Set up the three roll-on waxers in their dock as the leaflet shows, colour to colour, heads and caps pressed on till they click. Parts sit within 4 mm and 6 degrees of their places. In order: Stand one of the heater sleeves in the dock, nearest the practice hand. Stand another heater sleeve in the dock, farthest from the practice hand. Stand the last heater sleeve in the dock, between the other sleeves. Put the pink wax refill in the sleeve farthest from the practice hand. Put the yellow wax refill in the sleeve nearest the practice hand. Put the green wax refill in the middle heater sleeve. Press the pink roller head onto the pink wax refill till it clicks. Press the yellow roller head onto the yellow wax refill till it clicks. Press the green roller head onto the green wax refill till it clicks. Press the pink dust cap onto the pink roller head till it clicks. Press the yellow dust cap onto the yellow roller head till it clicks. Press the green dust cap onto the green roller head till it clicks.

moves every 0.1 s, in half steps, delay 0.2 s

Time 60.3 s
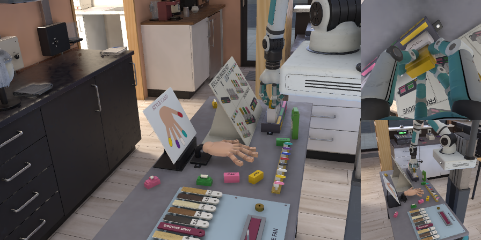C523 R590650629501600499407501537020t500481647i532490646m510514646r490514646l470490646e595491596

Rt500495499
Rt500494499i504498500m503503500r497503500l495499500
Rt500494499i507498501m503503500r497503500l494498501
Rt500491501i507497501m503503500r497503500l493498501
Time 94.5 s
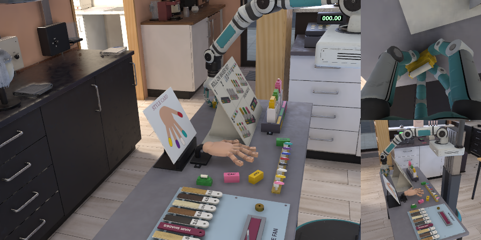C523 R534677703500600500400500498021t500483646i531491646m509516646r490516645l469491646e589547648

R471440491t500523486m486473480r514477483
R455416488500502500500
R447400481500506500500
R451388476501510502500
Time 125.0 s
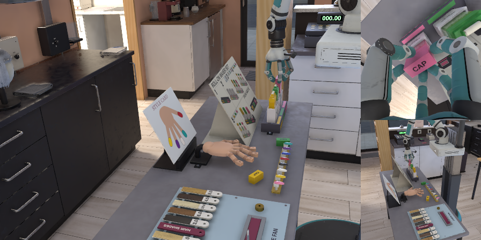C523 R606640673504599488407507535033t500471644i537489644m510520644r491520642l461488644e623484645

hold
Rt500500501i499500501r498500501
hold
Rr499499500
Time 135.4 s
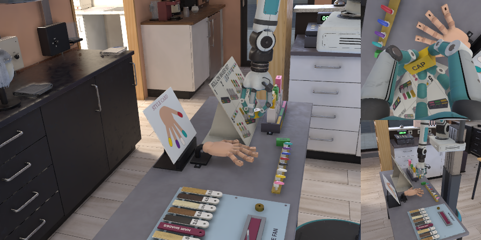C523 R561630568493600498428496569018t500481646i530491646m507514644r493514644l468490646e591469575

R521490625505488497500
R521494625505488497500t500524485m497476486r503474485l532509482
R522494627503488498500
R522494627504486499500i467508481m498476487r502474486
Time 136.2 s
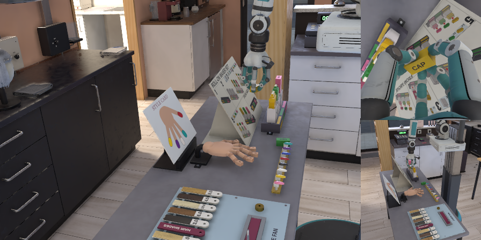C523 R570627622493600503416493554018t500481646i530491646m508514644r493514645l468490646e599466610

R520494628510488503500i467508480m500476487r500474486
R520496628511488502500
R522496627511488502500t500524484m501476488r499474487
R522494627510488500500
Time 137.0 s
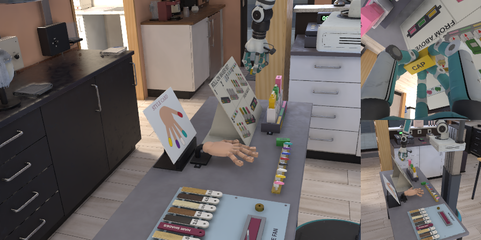C523 R578625676490599514408485538018t500480646i530491646m508514644r493514645l468490646e612470635

R522512607505498489500
R519518578504498492500
R515520548504500495500
R508512521
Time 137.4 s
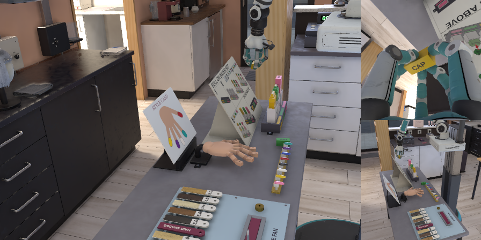C523 R583627699496599516406491534018t500480646i530491646m508514644r493514645l468490646e614478645

hold
Rt500525484i466508480m503477489r498475488l533508481
hold
R502498499
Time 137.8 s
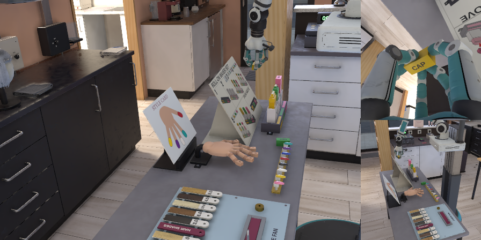C523 R584629702497598517406492534018t500480646i530491646m508514644r493514645l468490646e614480647

hold
Ri467507480 B499502500
B495507500
B490515500
B485524500
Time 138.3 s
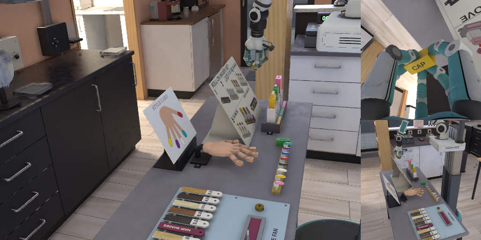C523 R584629702497598517406492534018t500480646i530491646m508514644r493514645l468490646e614480645

B481531500
Rm503478490r497476489 B477536500
B474541500
B472545499
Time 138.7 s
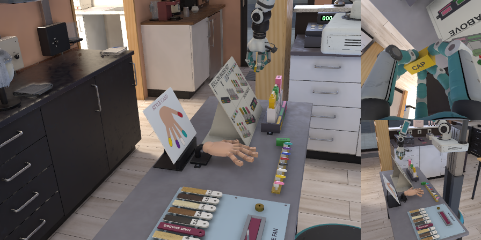C523 R585629688497598517407491534018t500480646i530491646m508514644r493514645l468490646e616479630

B471547499
B470548500
B470548500
Ri466506480l533507481 B471546500
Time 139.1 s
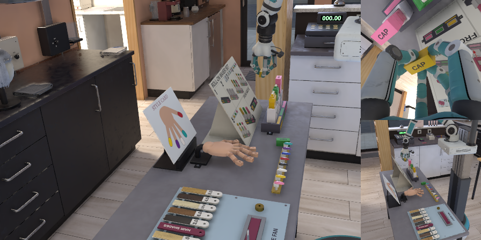C523 R588629665497598517407491535018t500480646i530491646m508514645r493514645l468490646e618480607

B473542500
B476538500
B480532500
B484526500
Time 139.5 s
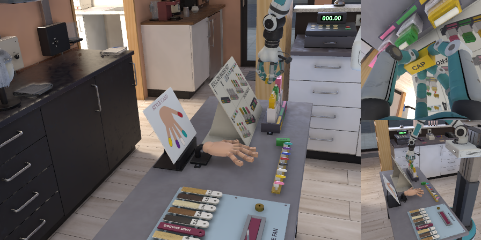C523 R590629642497598517407491535018t500480646i530490646m508514645r493514645l468490646e620480585

B488518500
B493510499
hold
hold
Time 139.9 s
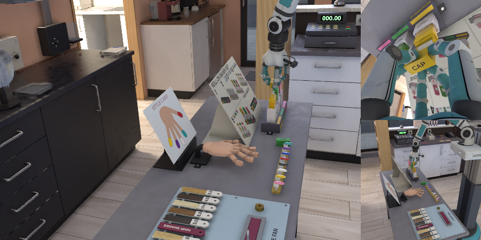C523 R591629629497598518407491535018t500480646i530490646m508514645r493514645l468490646e621480575

Rm503479491r497477490l533506481
hold
hold
hold
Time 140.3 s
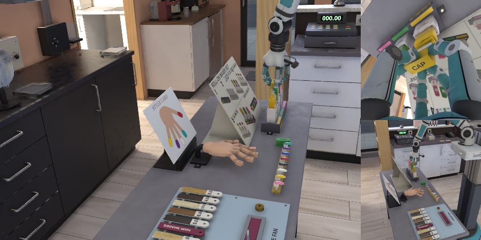C523 R591629630497598517407492535018t500480646i530491646m508514645r493514645l468490646e621480575

hold
hold
R498502497496500498500
R495506494493500493500
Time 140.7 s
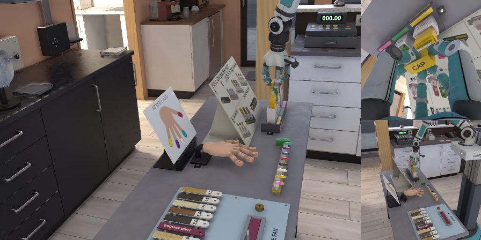C523 R591629630497598517407491535018t500480646i530491646m508514645r493514645l468490646e621480575

R493510493491500491500i466505481l533505481
R494512495493500493500
R496514495
R500516497499500498500
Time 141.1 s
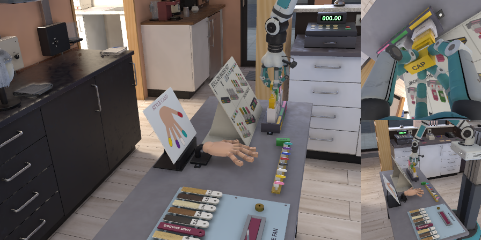C523 R590631629502599512406498535018t500480646i530490646m508514645r493514645l468489646e618483576

R502520499
R502524499
R502522499
R502520499500500500500
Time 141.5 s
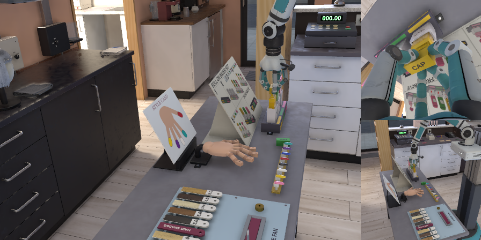C523 R589635629504599511406499535018t500480646i530490646m508514645r493514645l468489646e617487578

R502520499t500526483i466504480m504480491r496478490
R502520499
R503526498
R503532498t500524486i469510482m486478481r515477480l530510484
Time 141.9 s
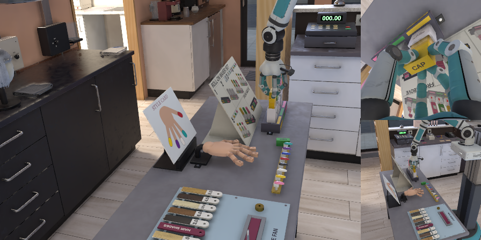C523 R589639629504599511406499535018t500480646i530490646m508514645r493513645l468489645e616489579

R503530498
R503528498
R502516499
R502502499
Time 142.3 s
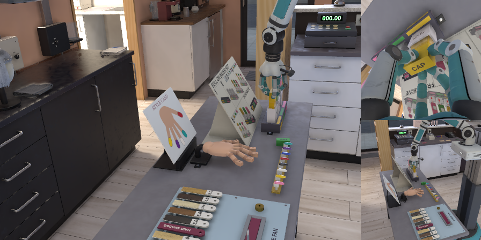C523 R589640629504599511406499535017t500480646i530491645m506514643r494514644l468490645e616490579

R502502499
R502502499
hold
hold
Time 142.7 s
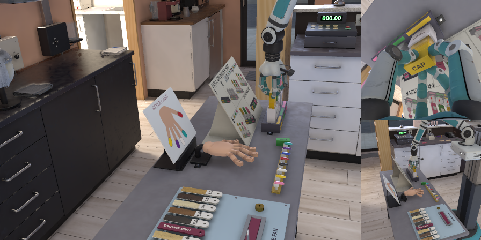C523 R589639629504599511406500535017t500480646i530491646m507514644r494514644l468490645e616489579

Rt500492498i506498499m503505500r497505500l494498499
Ri505498499l495498499
Ri505498499m503505500r497505500
Rt500491500i506498499m504505500r496505500l493498499
Rt500497502i507498501m504504500r495504500l495499501
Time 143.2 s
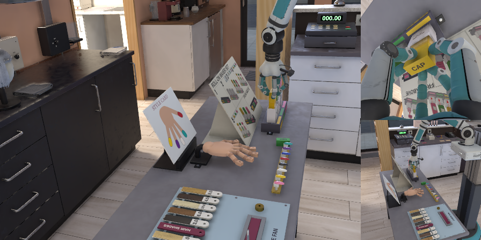C523 R589640629504599511406500535028t500474644i534490645m509518643r492518644l464489644e616490579

Rt500499502i504498502m507506502r493505501l497499502
Rt500502502m506504503r494504502l500500502
Rm504502503
Rr498501502
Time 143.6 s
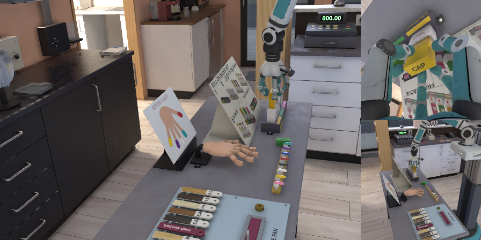C523 R589640629504599511406500535040t500471646i540487646m515523645r485522645l460487646e616489579

Ri499500500l501500501
hold
hold
hold
R502498496
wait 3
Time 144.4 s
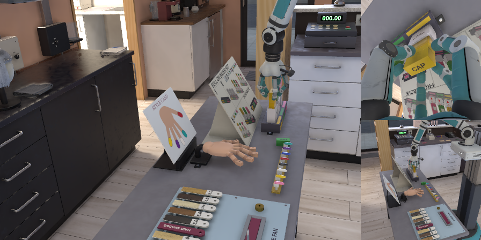C523 R589640628504599511406500535041t500471647i539487646m517523646r483524647l461488647e616489579

R500484500
R500470500499500498500
R502466499499502498500
R504470495500504500500
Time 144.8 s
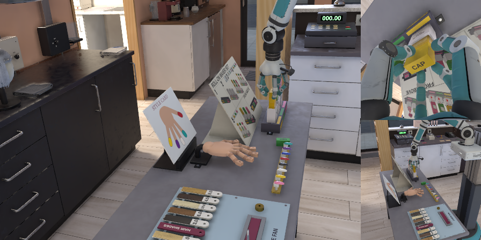C523 R589637629504599510406500535041t500471647i539487646m517523646r483524647l461488647e617487578

R509478489497516500500
R515482479494528499500
R519482469493540500500
R522482459490550500500
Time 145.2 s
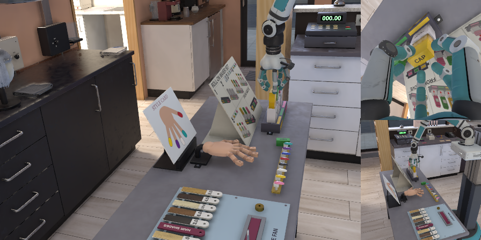C523 R591632626506600508411501546041t500471647i539487646m517523646r483524647l461488647e618483576

R526494447487560499500
R526510437486566501500
R520538432482566503500
R512566432481566504500
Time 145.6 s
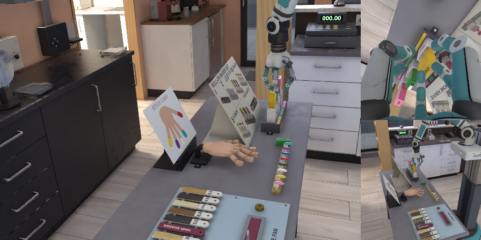C523 R596631615506600496439507579041t500471647i539487646m517523646r483524647l461487647e620480574

R502586437481568501500
R493592446482568498500
R488594452483564497500
R487588458485558496500
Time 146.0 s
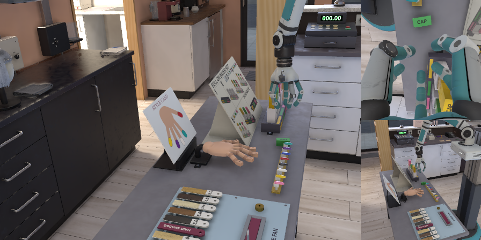C523 R596648601500598481485519597041t500471647i539487646m517523646r483524647l461487647e617492581

R492570469489542498500
R496548481494526499500
R500524493497512500500
hold
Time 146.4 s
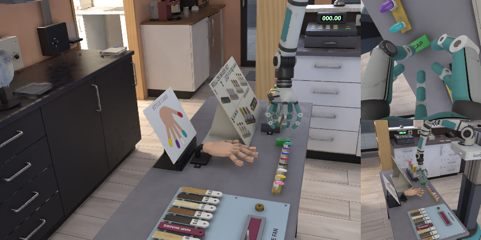C523 R594664594495596473518527594041t500471647i539487646m517523646r483524647l461487647e613506586

R502498499
hold
Rt500502500m499498500r501498500
hold
hold
